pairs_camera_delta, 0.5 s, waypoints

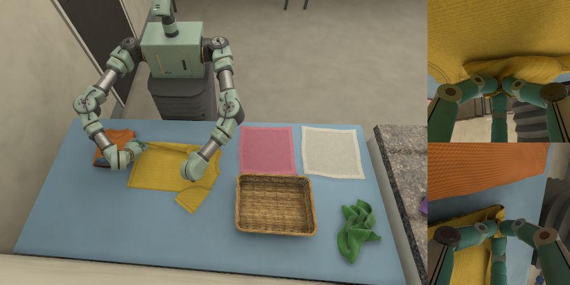R -374 14 1180, 11 -26 96, 50 -82 -28, 5, tips 0 -10 145, 8 5 146, -10 5 145. L -60 58 1118, 10 -21 97, -95 25 16, 7, tips 0 13 145, 10 -5 145, -9 -4 145. Base. Camera 1835, -7 -49 -87

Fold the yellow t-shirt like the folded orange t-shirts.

R: position x=+0 y=+3 z=-2 grip=+19 thumb thumb_x=+0 thumb_y=-9 thumb_z=+2 index index_x=+9 index_y=+5 index_z=+0 middle middle_x=-8 middle_y=+5 middle_z=+1 | L: position x=+0 y=+3 z=-2 grip=+21 thumb thumb_x=+0 thumb_y=+8 thumb_z=+1 index index_x=+9 index_y=-6 index_z=+1 middle middle_x=-10 middle_y=-7 middle_z=+1 | base forward=+0 left=+0 turn_left=+0.0
